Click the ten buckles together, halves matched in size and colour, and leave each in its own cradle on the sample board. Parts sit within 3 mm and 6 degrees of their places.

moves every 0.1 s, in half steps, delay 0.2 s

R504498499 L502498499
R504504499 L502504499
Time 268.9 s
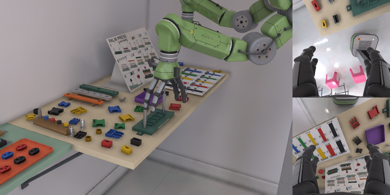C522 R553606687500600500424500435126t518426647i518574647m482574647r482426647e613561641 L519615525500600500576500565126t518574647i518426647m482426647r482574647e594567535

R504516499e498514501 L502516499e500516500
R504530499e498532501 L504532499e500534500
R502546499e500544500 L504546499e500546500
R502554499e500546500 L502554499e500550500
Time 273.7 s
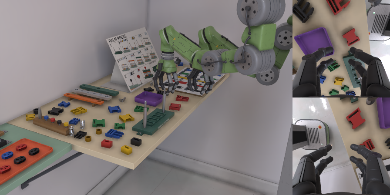C522 R567642637492599493432500574047t518469647i518531647m482531647r482469647e636611613 L527642632500600500565500424042t518529647i518471647m482471647r482528647e570589568

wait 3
L501496497
L503496497
hold
hold
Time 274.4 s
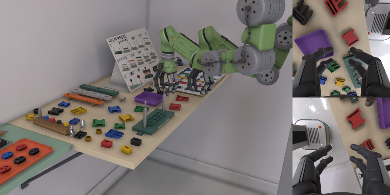C522 R567642637492599493432500574047t518469647i518531647m482531647r482469647e636611613 L527642631500600500565500424042t518529647i518471647m482471647r482528647e570589567

hold
B502501502
B508502509
B517504518
B525506528
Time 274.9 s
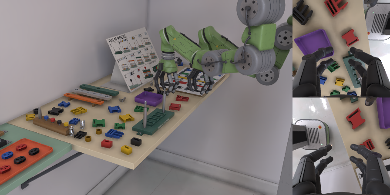C522 R566642637492599493432500573047t518469647i518531647m482531647r482469647e635611613 L527642631500600500565500424042t518529647i518471647m482471647r482528647e569589567

B533508536
B540510543
B546512549
B549514554
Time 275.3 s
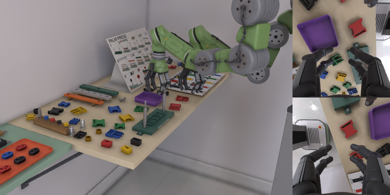C522 R550642637492599492426500567047t518469647i518531647m482531647r482469647e617611620 L511642627500600500571500430042t518529647i518471647m482471647r482528647e556589568

B553515558
B555516561
B556516562
B555516561
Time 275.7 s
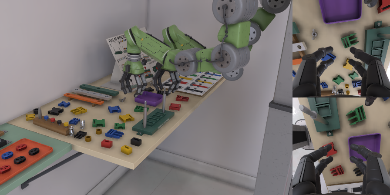C522 R519642633494599491416500555047t518469647i518531647m482531647r482469647e588611627 L482642617500600500582500442042t518529647i518471647m482471647r482528647e536589565

B553515558
B550514554
B545512549
B539511543
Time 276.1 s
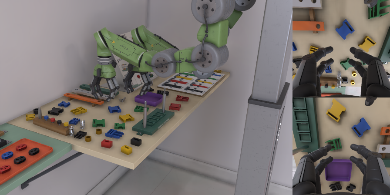C522 R486642623496599490408500539047t518469647i518531647m482531647r482469647e556611629 L452642601500600500590500457042t518529647i518471647m482471647r482528647e516589559

B532509536
B525506528
B517504519
B509502509
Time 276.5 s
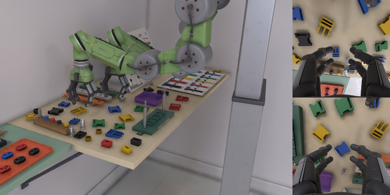C522 R465643612497599490404500528047t518469647i518531647m482531647r482469647e536611627 L434642586500600500595500468042t518529647i518471647m482471647r482528647e504589553

L505496502
hold
hold
hold
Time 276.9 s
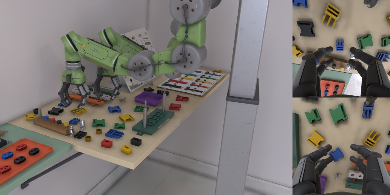C522 R461642610497599490403500526047t518469647i518531647m482531647r482469647e533612627 L431642583500600500596500471042t518529647i518471647m482471647r482528647e502589552

hold
hold
hold
hold
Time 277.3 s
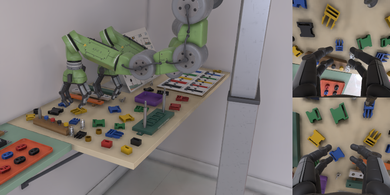C522 R461642610497599490403500526047t518469647i518531647m482531647r482469647e533611627 L431642584500600500596500471042t518529647i518471647m482471647r482528647e501589553

hold
R514502491498514501500 L501512504
R527506480498530501500 L498528507
R545514464498550501500 L497536510
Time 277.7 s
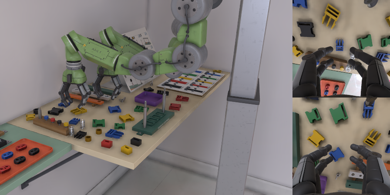C522 R461642610497599490404500526047t518469647i518531647m482531647r482469647e534612627 L431642584500600500596500471042t518529647i518471647m482471647r482528647e501590553

R559518450496566501500 L498534507
R568520445495574504500 L499520504
R567518448495574504500
R553516457497560503500
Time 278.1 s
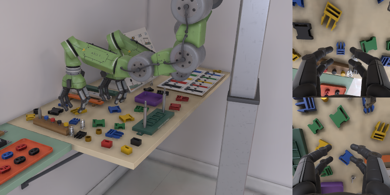C522 R471646601492599490421500561047t518469647i518531647m482531647r482469647e546616626 L430649585500600500596500471042t518529647i518471647m482471647r482528647e500592553

R536512471498540501500
R518506485498520501500
hold
hold
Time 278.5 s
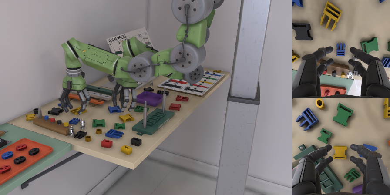C522 R480649593486599492450500587047t518469647i518531647m482531647r482469647e554617626 L430649585500600500596500471042t518529647i518471647m482471647r482528647e500592554

hold
hold
hold
R504498501
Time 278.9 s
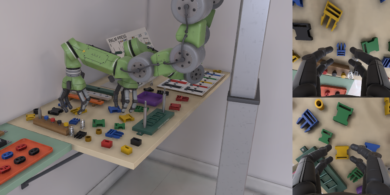C522 R480649593486599492451500587047t518469647i518531647m482531647r482469647e554617627 L430649585500600500596500471042t518529647i518471647m482471647r482528647e500592554

hold
hold
hold
R502524499500502500500 L502524499
R500546500 L502546499
